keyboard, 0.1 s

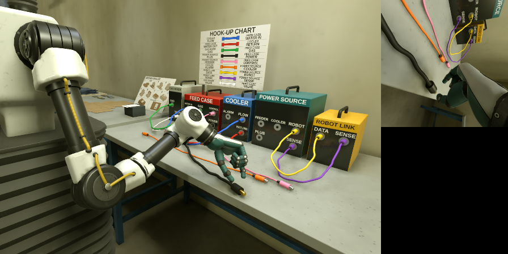R 151 323 595, 33 76 -55, 85 0 52, 18, tips 15 23 125, 15 70 126, 6 44 74, -10 40 66, -21 40 60. Base. Camera 377, 1 28 96, 100 -3 0

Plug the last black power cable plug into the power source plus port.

> a1 f7 w2 k2 l1
